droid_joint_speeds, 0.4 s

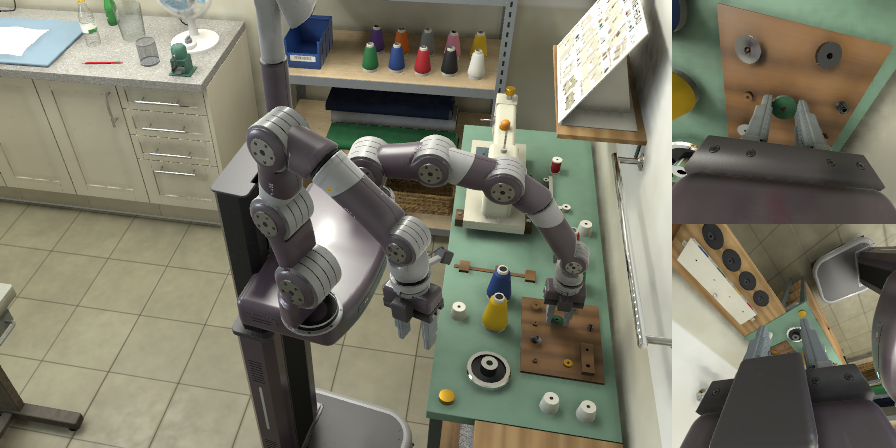R joints 14 -17 10 129 0 51 92, 300 -250 437, 13 -4 -99, -95 27 -14, 44. L joints 4 77 10 57 0 36 -85, 562 224 42, 0 0 -100, 99 14 0, 33. Torso joints 832. Base. Camera 469 -1015 1418, -28 69 -67, 94 35 -4

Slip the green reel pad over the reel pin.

[0.00, 0.00, 0.00, 0.00, 0.00, 0.00, 0.00, 0.54, 0.00, -0.07, 0.01, 0.05, 0.00, 0.01, 0.00, 0.70, 0.000, 0.000, 0.000, 0.000]
